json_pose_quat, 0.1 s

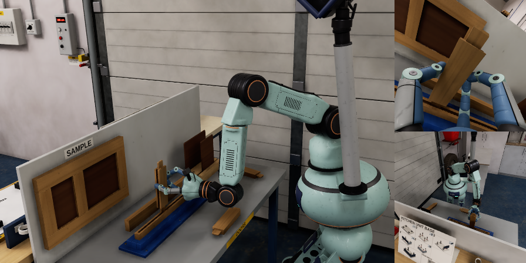R 538 225 171, 97 -23 1, -23 -97 -2, 32, tips 0 -37 146, 7 17 139, -4 17 138. Base. Camera 135 1544 839, 19 -92 -33, -98 -19 -4
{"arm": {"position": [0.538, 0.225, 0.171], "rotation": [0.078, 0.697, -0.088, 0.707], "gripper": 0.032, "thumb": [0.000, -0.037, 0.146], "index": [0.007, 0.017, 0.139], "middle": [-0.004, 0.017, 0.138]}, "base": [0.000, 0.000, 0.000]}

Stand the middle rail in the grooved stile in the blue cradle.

{"arm": {"position": [0.538, 0.225, 0.155], "rotation": [0.080, 0.701, -0.085, 0.703], "gripper": 0.017, "thumb": [0.000, 0.001, 0.128], "index": [-0.010, -0.005, 0.122], "middle": [0.009, -0.006, 0.124]}}
